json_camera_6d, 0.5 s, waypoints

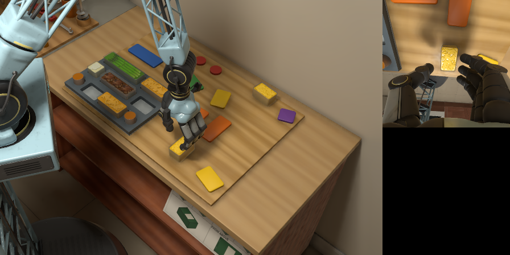R -37 17 1487, -2 66 75, 77 50 -41, 58, tips 0 -42 176, 30 40 178, 0 40 178, -30 40 178. Base. Camera 1243, 2 -66 -75
{"arm": {"position": [-0.037, 0.017, 1.487], "rotation": [0.642, -0.567, 0.515, 0.766, 0.495, -0.410], "gripper": 0.058, "thumb": [0.000, -0.042, 0.176], "index": [0.030, 0.040, 0.178], "middle": [0.000, 0.040, 0.178], "ring": [-0.030, 0.040, 0.178]}, "base": [0.000, 0.000, 0.000]}

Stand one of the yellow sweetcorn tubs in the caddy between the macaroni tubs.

{"arm": {"position": [-0.031, 0.027, 1.491], "rotation": [0.660, -0.558, 0.502, 0.751, 0.501, -0.431], "gripper": 0.059, "thumb": [0.000, -0.043, 0.176], "index": [0.030, 0.039, 0.178], "middle": [0.000, 0.040, 0.178], "ring": [-0.030, 0.040, 0.178]}, "base": [0.000, 0.000, 0.001]}
